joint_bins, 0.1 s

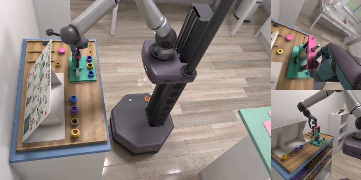R joints 15 42 43 85 -50 96 149, 523 0 224, 0 0 -100, -38 -93 0, 23, tips 15 21 124, 15 74 125, 7 44 68, -10 41 60, -22 40 54. Torso joints 727. Base. Camera 546 880 1116, -25 -55 -79, -97 19 17

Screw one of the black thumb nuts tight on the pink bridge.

131 122 132 140 117 116 110 63 128 128 128 128 128 128 127 128 130 128 128 128 128 128 128 128 128 128 128
